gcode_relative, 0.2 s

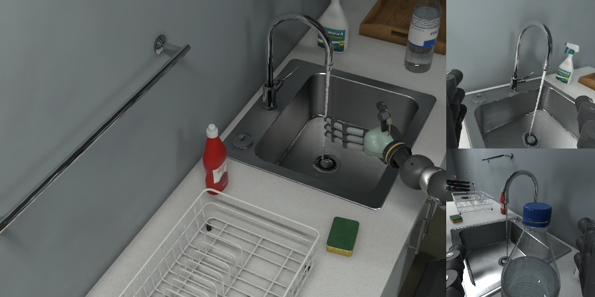R 456 -306 1178, 55 83 -7, 83 -54 12, 126, tips 0 -75 145, 23 74 147, 0 74 147, -23 74 147. L 472 332 1171, 82 -57 -7, -57 -82 5, 126, tips 0 76 145, 23 -74 147, 0 -74 147, -23 -74 147. Camera 118 1468 2171, 40 -61 -68, -86 -50 -6

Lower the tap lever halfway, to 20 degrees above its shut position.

T1 G91 G1 X-0.2 Y-0.4 Z0.2
T2 G91 G1 X-0.2 Y-0.4 Z0.3
